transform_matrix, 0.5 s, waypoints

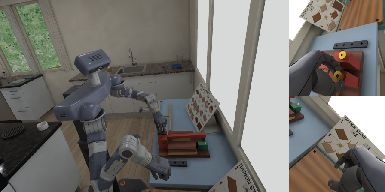R 414 -358 242, 0 0 -100, 99 17 0, 18, tips 15 24 125, 16 69 125, 7 44 74, -10 40 66, -22 39 59. L 375 95 139, -1 0 -100, -63 77 1, 22, tips 16 -31 124, 24 -67 126, 6 -67 126, -10 -40 61, -22 -40 55. Base. Camera 487 -846 887, -18 88 -43, 98 13 -13
right matrix: -0.172 0.985 -0.001 0.414 0.985 0.172 -0.003 -0.358 -0.003 -0.001 -1.000 0.242; gripper: 0.018; thumb: 0.015 0.024 0.125; index: 0.016 0.069 0.125; middle: 0.007 0.044 0.074; ring: -0.010 0.040 0.066; little: -0.022 0.039 0.059
left matrix: -0.774 -0.633 -0.009 0.375 -0.633 0.774 0.001 0.095 0.006 0.006 -1.000 0.139; gripper: 0.022; thumb: 0.016 -0.031 0.124; index: 0.024 -0.067 0.126; middle: 0.006 -0.067 0.126; ring: -0.010 -0.040 0.061; little: -0.022 -0.040 0.055
base: 0.000 0.000 0.000

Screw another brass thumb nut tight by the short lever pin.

right matrix: -0.172 0.985 0.000 0.414 0.985 0.172 -0.003 -0.359 -0.003 -0.001 -1.000 0.242; thumb: 0.015 0.023 0.125; little: -0.021 0.039 0.059
left matrix: -0.537 -0.844 -0.002 0.376 -0.844 0.537 0.008 0.095 -0.005 0.006 -1.000 0.140; gripper: 0.004; thumb: 0.016 -0.041 0.122; index: 0.023 -0.062 0.125; middle: 0.006 -0.063 0.124; ring: -0.010 -0.040 0.064; little: -0.021 -0.039 0.058
